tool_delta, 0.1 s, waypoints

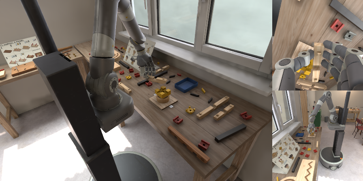R 20 597 1006, 17 99 -3, 50 -6 86, 18, tips 0 -20 175, 30 22 178, 0 22 178, -30 21 178. Base. Camera 754, -7 58 81, 99 11 0

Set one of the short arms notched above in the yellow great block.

R428474514508496545485t500520491i500487496m500488496r500488496 B500500500
